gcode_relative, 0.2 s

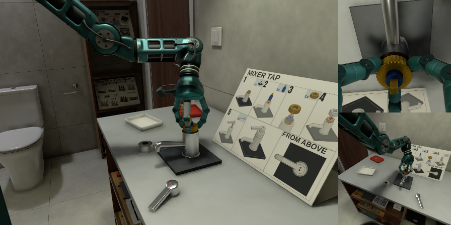R 433 -326 938, 0 -1 -100, 83 56 0, 40, tips 0 -28 152, 24 14 152, -25 14 152. Camera -126 -830 1229, 65 70 -31, 72 -69 -4

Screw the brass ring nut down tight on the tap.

G91 G1 X0.0 Y0.0 Z0.0 A0.0 B0.0 C0.9 S40.5
M100 (thumb) 0.0 -20.6 8.1
M100 (index) 24.1 12.1 12.1
M100 (middle) -24.1 12.1 11.1
